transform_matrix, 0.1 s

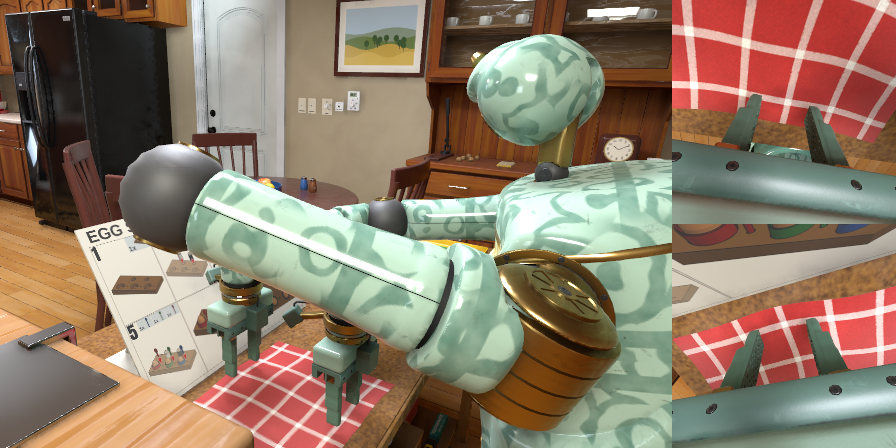R 556 87 808, 0 0 -100, -2 -100 0, 46. L 353 92 808, 0 0 -100, -2 -100 0, 46. Base. Camera 97 593 1252, 47 -84 -28, -86 -50 4
right matrix: 1.000 -0.016 0.004 0.556 -0.016 -1.000 -0.003 0.087 0.004 0.003 -1.000 0.808; gripper: 0.046
left matrix: 1.000 -0.020 -0.001 0.353 -0.020 -1.000 0.002 0.092 -0.001 -0.002 -1.000 0.808; gripper: 0.046
base: 0.000 0.000 0.000

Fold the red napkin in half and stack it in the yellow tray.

right matrix: 1.000 -0.016 0.004 0.554 -0.016 -1.000 -0.002 0.087 0.005 0.002 -1.000 0.797
left matrix: 1.000 -0.020 0.000 0.352 -0.020 -1.000 0.001 0.092 0.000 -0.001 -1.000 0.797
